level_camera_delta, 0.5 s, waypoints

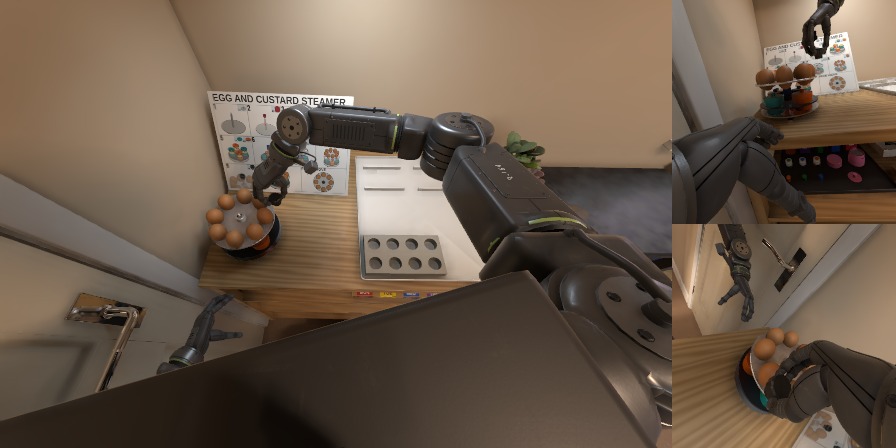R -156 466 345, 1 100 0, -91 1 -42, 25, tips 13 20 104, 20 58 105, 5 58 105, -9 35 47, -18 35 43. L -264 623 83, 48 78 41, 33 27 -90, 81, tips 13 10 103, 18 -89 104, 3 -90 105, -11 -90 102, -24 -88 86. Base. Head -15 60. Camera 631, 0 87 50, 100 0 0

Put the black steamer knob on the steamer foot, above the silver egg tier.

R397491479500472500485t501515496i499492498m500493497r500500500l500500500 L499500500500500500500 B500500500
